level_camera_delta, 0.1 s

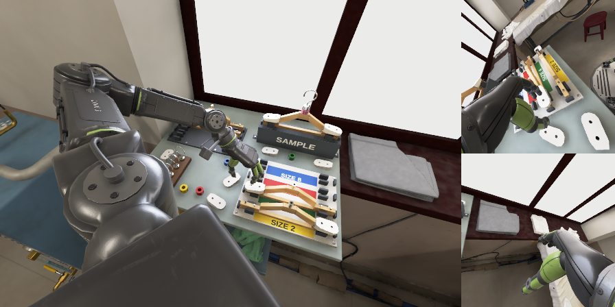R 518 242 154, 0 100 0, 81 0 59, 96, tips 15 -12 123, 21 106 124, 4 106 125, -13 107 122, -28 104 102. L 42 554 398, -1 100 -3, -96 0 29, 51, tips 15 -14 124, 24 -79 126, 6 -80 125, -10 -40 66, -22 -39 60. Base. Head 54 48. Camera 641, 0 74 67, 100 0 0

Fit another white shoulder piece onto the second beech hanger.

R500500500 L487509515501533500501t500500500i500499500m500500500r500500500l500500500 B500500500
